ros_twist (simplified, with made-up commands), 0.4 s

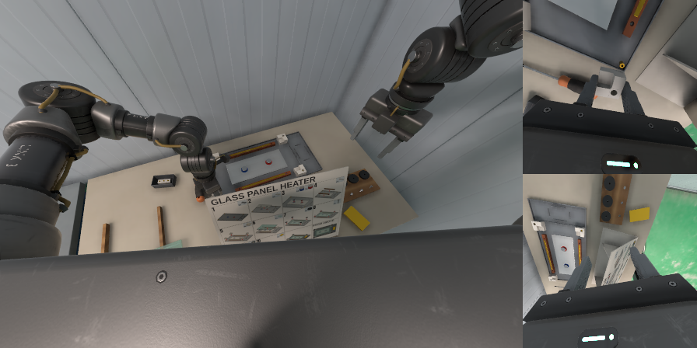R 388 -300 1198, 0 0 -100, -79 -62 0, 70. L 408 159 932, 0 0 -100, -89 -45 0, 42. Base. Camera 117 -5 1550, 49 -3 -87, -6 -100 0

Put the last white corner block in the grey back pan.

right_twist: {linear: {x: 0.000, y: 0.000, z: 0.000}, angular: {x: 0.00, y: 0.00, z: 0.00}}
right_gripper: {position: 0.070}
left_twist: {linear: {x: 0.003, y: -0.063, z: -0.042}, angular: {x: 0.00, y: 0.00, z: -0.32}}
left_gripper: {position: 0.032}
cmd_vel: {linear: {x: 0.000, y: 0.000}, angular: {z: 0.000}}
